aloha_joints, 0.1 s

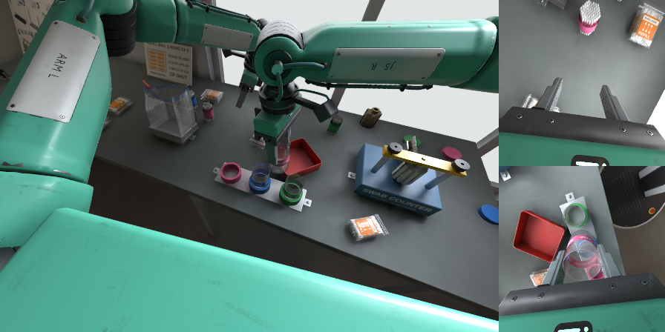R joints 104 13 -91 111 -73 94 25, 424 21 193, -4 -13 -99, -95 31 0, 49. L joints 108 17 -124 70 104 -86 142, 707 190 111, -4 34 -94, 100 9 -1, 62. Torso joints 578. Base. Camera 127 18 538, 56 14 -81, 24 -97 0
[1.881, 0.290, -2.164, 1.226, 1.818, -1.503, 2.473, 0.57, 1.822, 0.231, -1.591, 1.929, -1.278, 1.647, 0.438, 0.45, 0.578, 0.000, 0.000, 0.000]

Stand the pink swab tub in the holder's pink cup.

[1.886, 0.335, -2.194, 1.210, 1.849, -1.517, 2.546, 0.57, 1.801, 0.091, -1.608, 1.793, -1.295, 1.642, 0.438, 0.43, 0.579, 0.000, 0.000, 0.000]
